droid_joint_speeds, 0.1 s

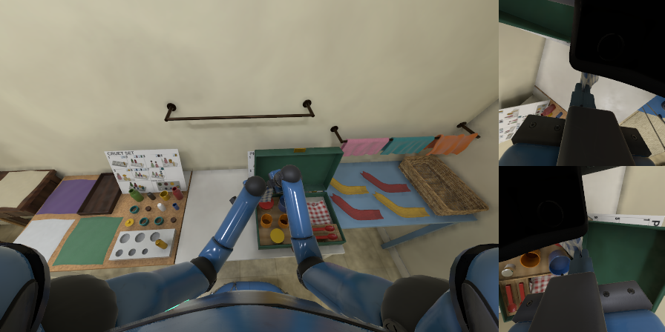R joints -9 11 107 8 -93 -101, 588 -100 281, 37 19 -91, 85 34 41, 3. L joints -34 13 103 -19 -98 -40, 546 5 278, 40 9 -91, -85 -34 -41, 3. Torso joints 841. Base. Head 0 50. Camera 148 10 982, 62 0 -78, 0 -100 1

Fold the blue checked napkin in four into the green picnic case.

[-0.05, -0.03, 0.07, -0.03, -0.02, 0.04, 1.00, 0.01, -0.05, 0.10, 0.01, -0.02, -0.02, 0.95, 0.000, 0.086, -0.133, -0.30, 0.00, 0.00]
